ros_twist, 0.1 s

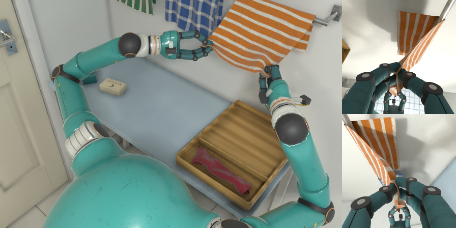R 513 -57 395, 74 66 -7, -9 -1 -100, 0, tips 0 -9 146, 12 1 146, -12 2 147. L 513 150 402, 74 -67 -6, 9 1 100, 0, tips 0 4 146, 12 -5 148, -12 -5 147. Base. Camera -257 -363 966, 56 47 -68, 65 -76 1

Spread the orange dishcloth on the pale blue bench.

right_twist: {linear: {x: -0.058, y: -0.001, z: 0.006}, angular: {x: 0.02, y: 0.41, z: 0.00}}
right_gripper: {position: 0.000}
right_thumb: {thumb_x: 0.000, thumb_y: 0.000, thumb_z: 0.000}
right_index: {index_x: 0.000, index_y: 0.000, index_z: 0.000}
right_middle: {middle_x: 0.000, middle_y: 0.000, middle_z: 0.000}
left_twist: {linear: {x: -0.063, y: 0.002, z: 0.006}, angular: {x: 0.00, y: 0.42, z: -0.04}}
left_gripper: {position: 0.000}
left_thumb: {thumb_x: 0.000, thumb_y: 0.000, thumb_z: 0.000}
left_index: {index_x: 0.000, index_y: 0.000, index_z: 0.000}
left_middle: {middle_x: 0.000, middle_y: 0.000, middle_z: 0.000}
cmd_vel: {linear: {x: 0.000, y: 0.000}, angular: {z: 0.00}}
